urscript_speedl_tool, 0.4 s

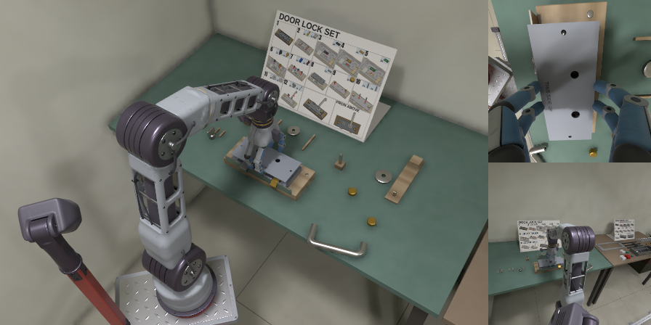R -40 1069 896, 0 100 -1, 62 1 79, 79, tips 19 -51 147, 18 44 145, -18 45 146, -18 -50 146. Base. Camera 1143, -8 77 63, 100 10 0

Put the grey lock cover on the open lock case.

speedl(in_tool([0.000, 0.000, 0.007, 0.00, 0.00, 0.00]), a=5)
rq_move(126)
set_thumb([0.000, 0.000, 0.000])
set_index([0.000, 0.000, 0.000])
set_middle([0.000, 0.000, 0.000])
set_ring([0.000, 0.000, 0.000])
set_base([0.000, 0.000, 0.000])
